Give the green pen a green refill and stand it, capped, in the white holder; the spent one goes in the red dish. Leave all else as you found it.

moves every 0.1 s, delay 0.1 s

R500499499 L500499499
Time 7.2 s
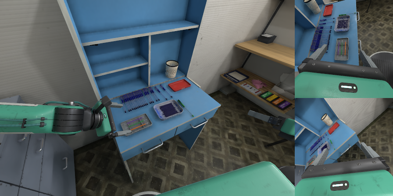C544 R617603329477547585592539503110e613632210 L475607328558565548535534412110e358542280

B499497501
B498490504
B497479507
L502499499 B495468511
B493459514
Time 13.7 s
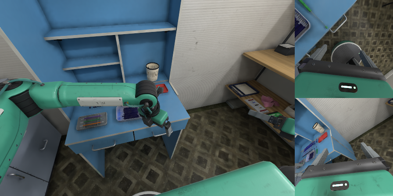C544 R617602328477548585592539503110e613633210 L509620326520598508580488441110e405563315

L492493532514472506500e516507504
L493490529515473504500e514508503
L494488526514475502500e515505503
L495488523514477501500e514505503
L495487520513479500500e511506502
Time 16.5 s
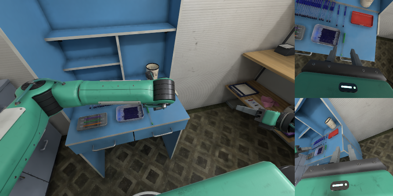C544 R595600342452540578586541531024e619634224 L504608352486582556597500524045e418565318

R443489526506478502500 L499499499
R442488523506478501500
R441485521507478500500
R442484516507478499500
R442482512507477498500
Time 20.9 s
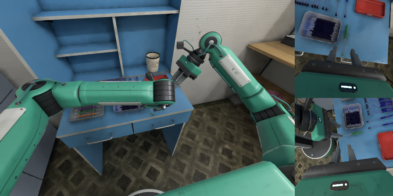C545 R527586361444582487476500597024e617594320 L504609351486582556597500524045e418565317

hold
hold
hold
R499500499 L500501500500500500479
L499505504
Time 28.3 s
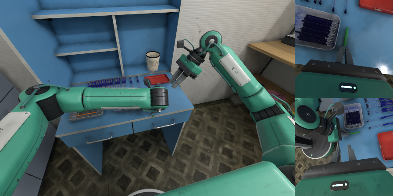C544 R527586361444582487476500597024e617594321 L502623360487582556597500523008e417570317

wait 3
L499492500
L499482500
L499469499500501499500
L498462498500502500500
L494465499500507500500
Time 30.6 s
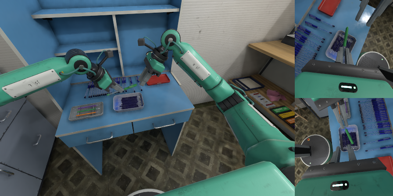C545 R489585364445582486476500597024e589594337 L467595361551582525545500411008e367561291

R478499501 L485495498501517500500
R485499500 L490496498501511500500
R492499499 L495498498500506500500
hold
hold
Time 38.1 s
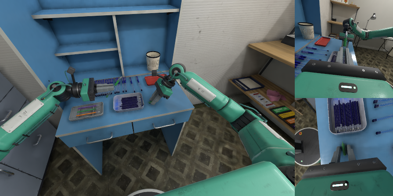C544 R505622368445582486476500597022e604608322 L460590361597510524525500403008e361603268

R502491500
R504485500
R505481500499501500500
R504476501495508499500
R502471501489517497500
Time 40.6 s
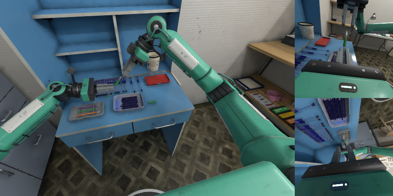C544 R473573365438577484516493402022e577585343 L460590361597510524525500403008e362603268

R501499499500500500500
hold
hold
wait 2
R497503499e494504500
R493507498e493508499
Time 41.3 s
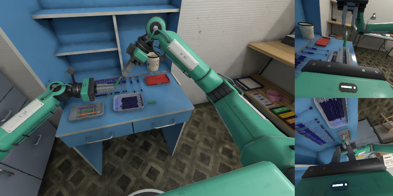C544 R473574365437576484515492401022e577585343 L460590361597510524525500403008e362603268

R491509497
R492508497
R494507497
R495507497
hold
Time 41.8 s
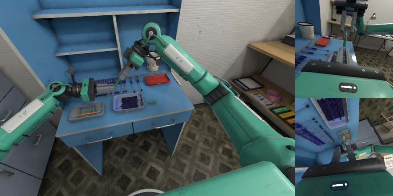C544 R469578364438576484515492401022e574589342 L460590361597510524525500403008e362603268

hold
hold
R501499499500500500478
hold
hold
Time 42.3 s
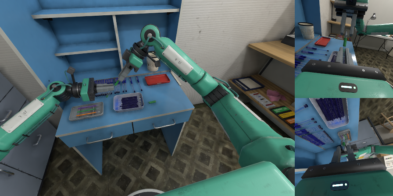C544 R468579364438577484515492401007e574589342 L460590360597510524524500403008e362603268

hold
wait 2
R500499499507491502500
R500499499515481504500
R500499499524471506500
R501499499530463508500
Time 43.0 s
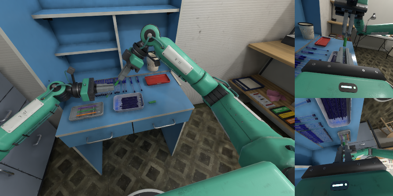C544 R468579364438576484528503404007e574589342 L460590361597510524524500403008e362603268

R501499499533458508500
R501499499534457509500
R500499499534457509500
R500499499535457509500e498504499
R501499499534457509500
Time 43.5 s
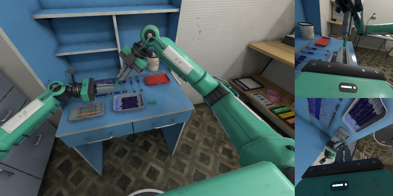C544 R468579364438576484575553462007e574588343 L460590361597510524524500403008e362603268

R501500499534457509500
R501500499534457509500
R500499499535457509500
R500499499535457508500
R500499499535457508500
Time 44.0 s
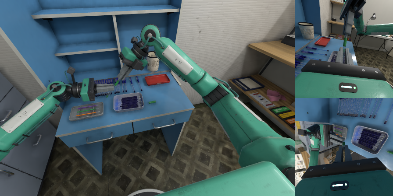C544 R468579364437576484558559556007e574589342 L460590361597509524525500403008e362603268

R501499499534457509500
R501499499534457509500e497504499
R501499499534457509500
R500500499534457509500
R500500499534457509500
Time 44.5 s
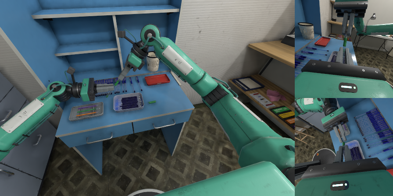C544 R468579364438577484480504598007e573589342 L460590361597509524524500403008e362603268

R500499499534457509500
R500499499534458508500
R500499499534457508500
R501500499534457509500
R501500499534457509500
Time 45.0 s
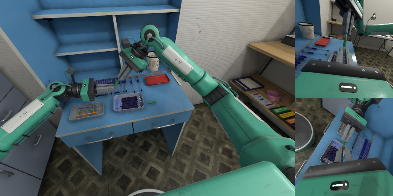C544 R468579364438577484426448542007e574589343 L460590361596509524525500403008e362603268

R501499499535457509500e497502500
R500499499535456509500
R500500499534457508500
R500500499533459508500
R500499498528465507500
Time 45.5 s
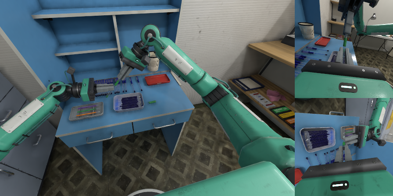C545 R468579364437576484435438457007e574589342 L460590361596510524525500403008e362603268

R501499499520475505500
R500500499511486502500
R500500499504495501500
hold
hold
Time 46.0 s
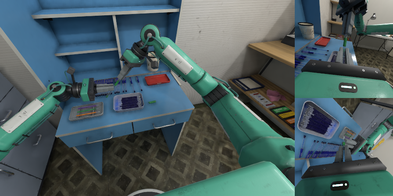C544 R468579364438577484464454419007e574589343 L460590360597510524524500403008e362603268

R501499499500500500510
R500499499500500500508
hold
hold
R501499499499502500500
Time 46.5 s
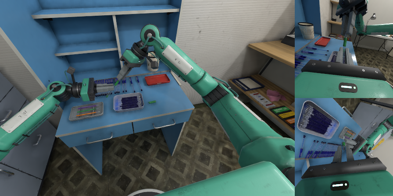C544 R468579364438576484464454419015e574589342 L460590361597510524525500403008e362603268

R501499499493509498500
R501499499486518496500
R501499499477529494500e496502500
R501499499470538492500
R500500499467542492500
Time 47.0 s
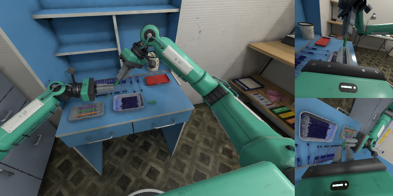C544 R468579364438577484439440448015e573589342 L460590361597510524524500403008e362603268

R500499499466542492500
R501499499465543491500
R501499499466543491500
R501499499467543491500
R501499499466543492500
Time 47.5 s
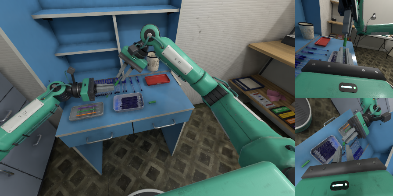C544 R468579364438577484423445533015e573589343 L460590361597510524525500403008e362603268

R500499499466542492500
R500499499466543492500e498504499
R500499499466543491500
R501499499466543491500
R501499499466543491500
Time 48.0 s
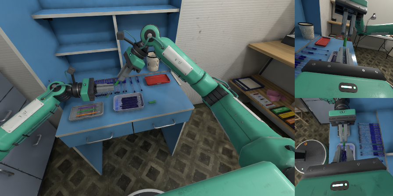C544 R468579364438577484480504598015e573589342 L460590361597510524525500403008e362603268

R501499499466543491500
R501499499466543491500
R500499500466543492500
R500499499466543492500
R501499499467542491500e496502500
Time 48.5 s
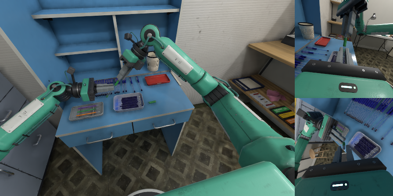C544 R468579364438577484548553570015e574589343 L460590361597510524525500403008e362603268

R501499499466542491500
R500499499466543491500
R501500499466543491500
R501499499466543491500
R501499499466543492500
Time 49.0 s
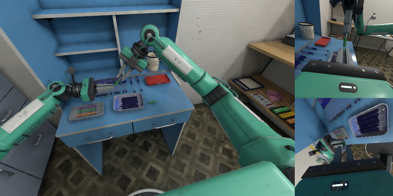C544 R468579364438577484577556470015e574589342 L460590361597510524525500403008e362603268

R500499499466542492500
R501499499466543491500
R501499499467542491500
R501499499473534493500
R500499499480525495500
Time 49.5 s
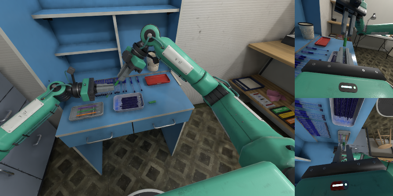C544 R468579364438577485532507405015e574588343 L460590361597510524524500403008e362603268

R500499500489514497500
R501499500496505499500
R501499499
hold
R500499499500500500485
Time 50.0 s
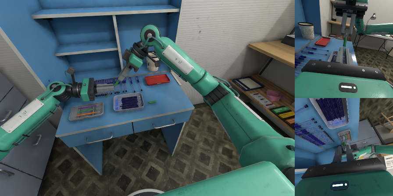C544 R468579364438577484515492401015e574588343 L460590361597510524525500403008e362603268

hold
R501499499
hold
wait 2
R501499499502498500500e497504499
R501499499507491502500
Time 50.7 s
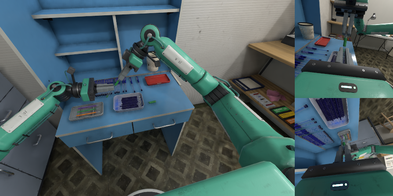C544 R468579364438577484515492401007e574589343 L460590361597510524524500403007e362603268

R500499499514482504500
R500499499523471506500
R500499499530463508500
R501499499533459509500
R501499499534458509500
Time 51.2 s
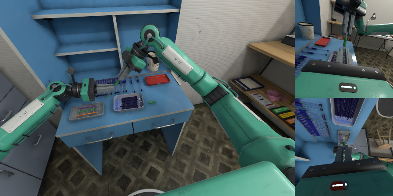C544 R468579364438576484556530423007e574589342 L460590361597509524525500403007e362603268

R501499499534457509500
R501499499535457509500
R501499499535457509500
R501499499535457509500e497503500
R501499499534458508500
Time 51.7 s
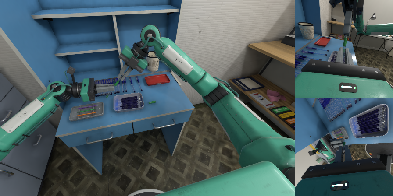C544 R468579364437576484576564511007e574589342 L460590361597509524524500403007e362603268

R500499499534458508500
R500499499534457509500
R500499499534456509500
R501500499534457509500
R501499499535457509500
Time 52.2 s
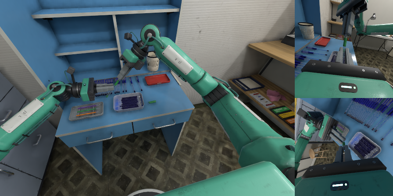C544 R468579364438577484526540588007e574589343 L460590361597509524525500403007e362603268

R501499499535457509500
R500499499534457508500e496501500
R500499499534457508500
R500499499534458509500
R501500499534457509500
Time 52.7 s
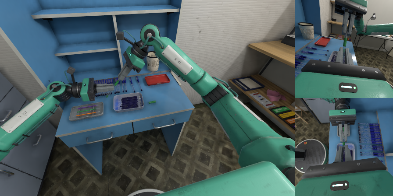C544 R468579364438577484458485590007e573589343 L460590361597509524524500403007e362603268

R501499499534456509500
R500499499534457509500
R500499499534457509500
R501499499534457509500e498504499
R501499499534457509500
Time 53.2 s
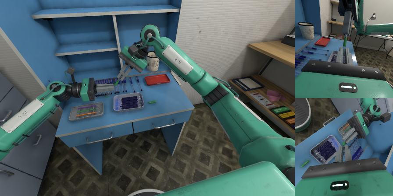C544 R468579364438576484422437503007e573589342 L460590361597509524525500403007e362603268

R500500499534457509500
R500499499534458508500
R500500499528466507500
R501499499520475505500
R501500499511487503500
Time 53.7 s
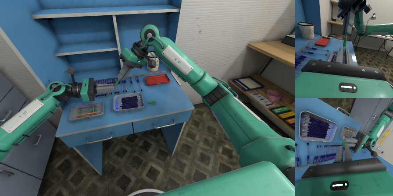C544 R468579364437576484457449425007e573589342 L460590361597510524524500403007e362603268

hold
R500500499501499500500
R500499499
hold
R501499499500500500510
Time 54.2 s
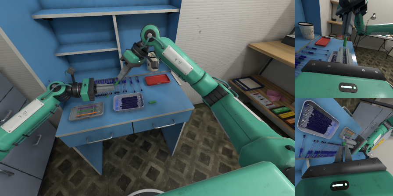C544 R468579364437576484464454419007e574589342 L460590361597510524524500403007e362603268

R501500499500500500508
hold
R500499499
R500498499499502499500
R501499499493509498500
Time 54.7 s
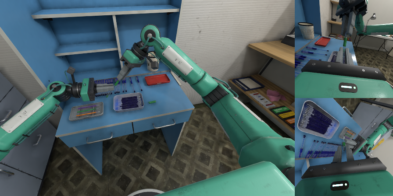C544 R468579364438576484464454419015e573589342 L460590361597510524525500403007e362603268

R501499499486518496500
R501499499477529494500
R500499499470538493500
R500499499467542492500e498504499
R501499499466543491500
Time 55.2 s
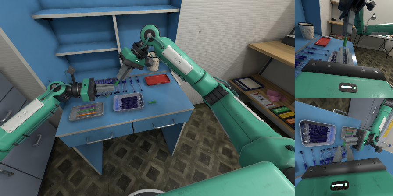C544 R468579364438577484431437466015e574589342 L460590361597510524524500403007e362603268

R501499499466542491500
R501499499466543492500
R501499499466543492500
R500499499465543491500
R500499499465543491500
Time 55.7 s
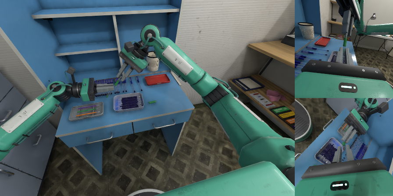C544 R468579364438577484428452551015e574589342 L460590361597510524524500403007e362603268

R500499499466543491500
R501499499466544491500e498504499
R501499499467543491500
R501499499466543492500
R501499499466543492500
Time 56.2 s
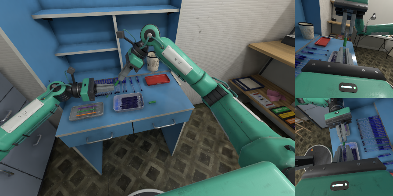C544 R468579364438577484488511599015e573589342 L460590361597510524525500403007e362603268

R501499499466542491500
R500499499466543491500
R500499499466543491500
R501500499466543491500
R501499500466542491500
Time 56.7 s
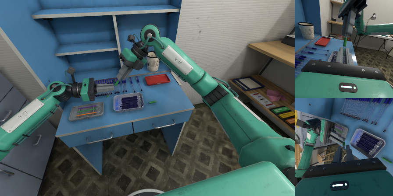C544 R468579364438577484559559555015e574589342 L460590361597510524525500403007e362603268

R500499500467542492500
R500499499467543492500
R501499499466543491500e498504499
R501499499465543491500
R500499499466543491500
